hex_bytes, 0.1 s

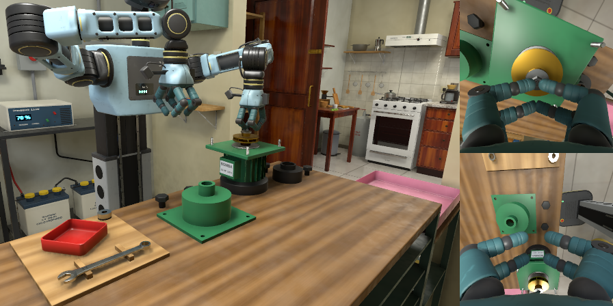R -130 127 810, 1 100 0, -69 1 73, 19, tips 19 -18 109, 19 18 109, -19 18 109, -19 -18 109. L 71 192 985, 0 100 0, 44 0 90, 3, tips 19 10 108, 19 -9 108, -19 -5 108, -19 5 108. Base. Camera 1253, 1 25 97, 100 -3 0

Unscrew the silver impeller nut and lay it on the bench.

800800800800800800B7680078E86C80087286C80087886C80078C86D800800800800800800FFF800800800800800800800800800800800800800800800
